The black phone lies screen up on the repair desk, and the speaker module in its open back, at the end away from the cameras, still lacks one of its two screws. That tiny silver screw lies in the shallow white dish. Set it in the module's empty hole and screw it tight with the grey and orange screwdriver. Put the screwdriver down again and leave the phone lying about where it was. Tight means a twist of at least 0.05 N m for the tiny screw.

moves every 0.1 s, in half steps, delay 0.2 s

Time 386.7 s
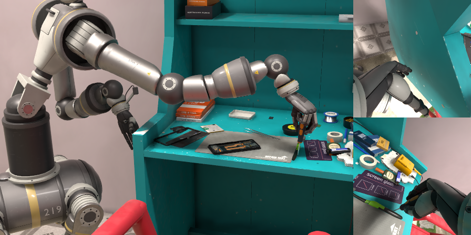C519 R591640615492600497587506450013t513525604i520549605m506553605r492534549l482533545e496611631 L464668675525541412469418453081t513510603i518411604m503411605r489410602l476412586e390663749

R506504521484500504500r500501499l500501499
R509504522489500501500
R508506520
R508508520
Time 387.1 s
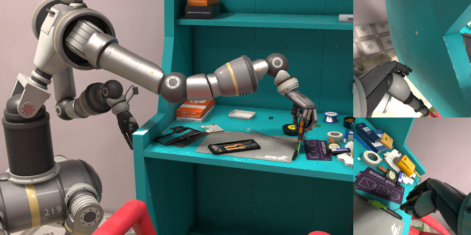C519 R592641620489598482587500450013t513525604i520549605m506553605r491535548l482534544e498611635 L464668675525541412469418453081t513510603i518411604m503411605r489410602l476412586e390663749

R509510522
R510510520502500499500
R509512518504500498500
R509512518504500498500
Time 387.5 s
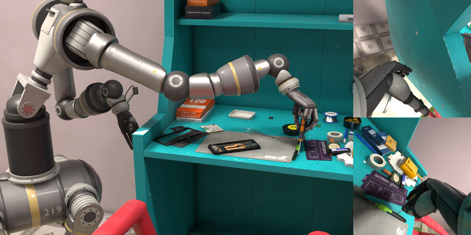C519 R594642624489597480587499450013t513525604i520549605m506553605r491535547l482535543e500612639 L464668675525541412469418453081t513510603i518411604m503411605r489410602l476412586e390663749

R509512518504500498500
R507510514
R504508512502500499500
R503506505
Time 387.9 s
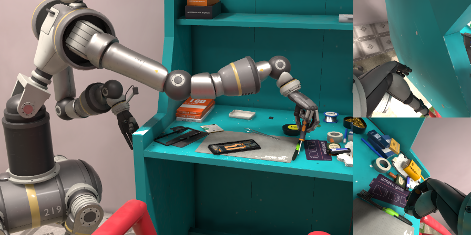C519 R596645628491598483587499450013t513525604i520549605m506552605r491535547l482535543e501612643 L464668675525541412469418453081t513510603i518411604m503411605r489410602l476412586e390663749

hold
hold
hold
R502498499
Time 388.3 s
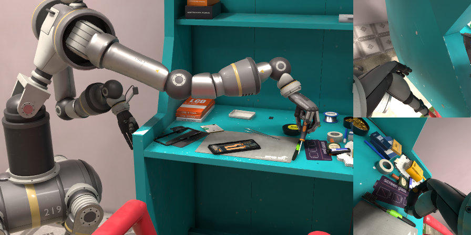C519 R596646629491598483586500450013t513525604i520549605m506552605r491535547l482535543e502612643 L464668675525541412469418453081t513510603i518411604m503411605r489410602l476412586e390663749

R504496495
R505494488
R504496482498500501500
R502500474
R502504470496500502500
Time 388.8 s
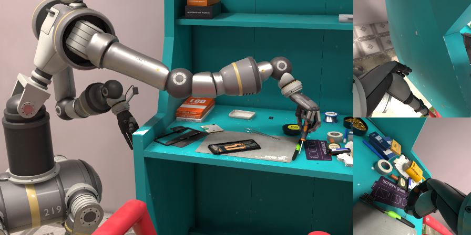C519 R597645628491598483586500450013t513526604i520549605m506552605r491535547l482535543e502610644 L464668675525541412469418453081t513510603i518411604m503411605r489410602l476412586e390663749

R502506472
R502508481498500501500
R503514492
R505518504502500499500
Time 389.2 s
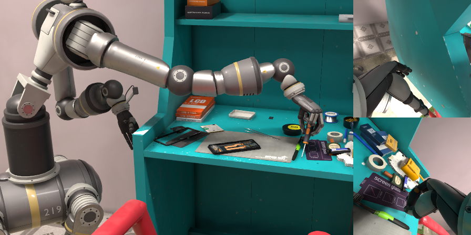C519 R598646623490598481587500450013t513526604i520549605m506553605r491535547l482535543e503608643 L464668675525541412469418453081t513510603i518411604m503411605r489410602l476412586e390663749

R505520511504500498500
R506520512504500498500
R506520512505500497500
R506520512505500497500
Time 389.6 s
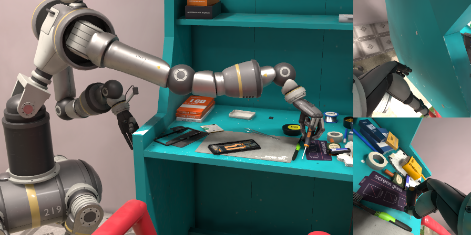C519 R599650623490598482586500450012t513526604i520549605m506552604r491535547l482535543e504608645 L464668675525541412469418453081t513510603i518411604m503411605r489410602l476412586e390663749

R505522511507500496500
R505522509506500495500
R503520505506500495500t500509498m499497500r500501499
R502516504507500496500i500494498
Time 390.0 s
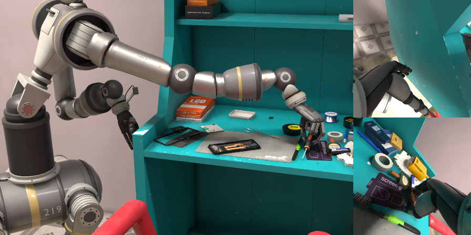C519 R600655625492599487586500450012t513526604i520549605m506552604r491535547l482535543e504609647 L464668675525541412469418453081t513510603i518411604m503411605r489410602l476412586e390663749

R501512502505500497500t500509498
R501508502i499494498m500497499
R501504502t501509498m500496499
Ri498494498
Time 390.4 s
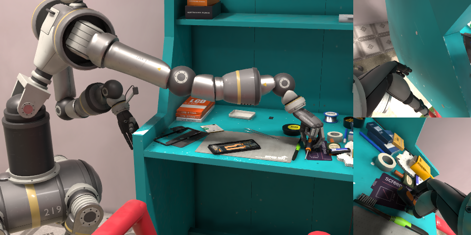C519 R600658626495599490586500450011t512527604i521548605m505552605r492536547l482535543e503610647 L464668675525541412469418453081t513510603i518411604m503411605r489410602l476412586e390663749

Ri499493498
Rt502510497
Rm500496498
R501502502495500503500e507484510
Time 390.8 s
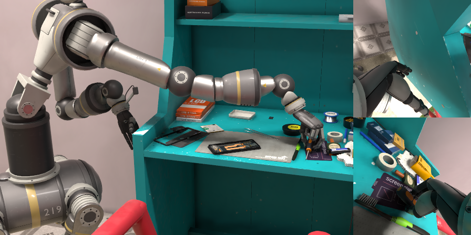C519 R600658626495599490586499450010t512527604i520548605m505551605r492536547l482535543e503610647 L464668675525541412469418453081t513510603i518411604m503411605r489410602l476412586e390663749

R501502502490500507500t502511497
R501500502486500507500
R501502502486500507500
hold
